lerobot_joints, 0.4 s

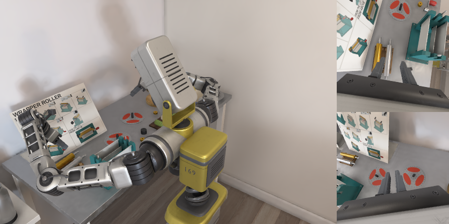R joints 71 67 -53 104 -93 66 0, 536 -277 1085, 59 39 -71, 55 -83 1, 14. L joints 72 37 -46 73 -88 103 -56, 530 201 1030, -3 -48 -88, -100 -1 4, 42. Torso joints 410. Base. Camera -453 732 1794, 51 -69 -51, -81 -59 -1
{"right_j1.pos": 71.4, "right_j2.pos": 67.2, "right_j3.pos": -53.4, "right_j4.pos": 103.6, "right_j5.pos": -93.0, "right_j6.pos": 65.6, "right_j7.pos": 0.1, "right_grip.pos": 13, "left_j1.pos": 71.7, "left_j2.pos": 37.5, "left_j3.pos": -46.2, "left_j4.pos": 73.2, "left_j5.pos": -88.3, "left_j6.pos": 102.6, "left_j7.pos": -55.8, "left_grip.pos": 38, "t1.pos": 409.5, "forward.pos": 0.0, "left.pos": 0.0, "turn_left.pos": 0.0}

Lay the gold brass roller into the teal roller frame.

{"right_j1.pos": 71.5, "right_j2.pos": 67.2, "right_j3.pos": -53.3, "right_j4.pos": 103.6, "right_j5.pos": -92.9, "right_j6.pos": 65.7, "right_j7.pos": 0.1, "right_grip.pos": 13, "left_j1.pos": 74.2, "left_j2.pos": 28.6, "left_j3.pos": -55.6, "left_j4.pos": 58.0, "left_j5.pos": -100.5, "left_j6.pos": 96.8, "left_j7.pos": -61.3, "left_grip.pos": 38, "t1.pos": 409.0, "forward.pos": 0.0, "left.pos": 0.0, "turn_left.pos": 0.0}
